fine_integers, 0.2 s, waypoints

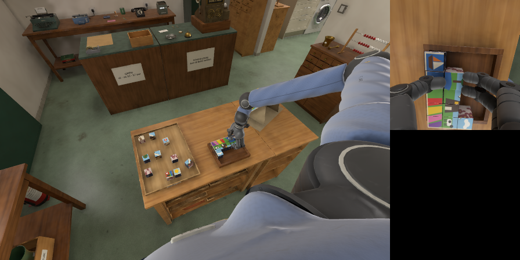R 559 -571 61, 1 0 -100, -99 11 -1, 32, tips 0 -30 159, 15 24 161, -15 24 160. Base. Head -28 50. Camera 124 -46 960, 56 -30 -77, -47 -88 0
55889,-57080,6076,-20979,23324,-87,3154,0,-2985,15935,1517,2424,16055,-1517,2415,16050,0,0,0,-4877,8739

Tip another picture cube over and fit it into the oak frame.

56073,-56995,5812,-20957,23319,-118,1711,0,-2211,15612,1517,1874,15825,-1517,1862,15816,-4,0,-2,-4866,8739
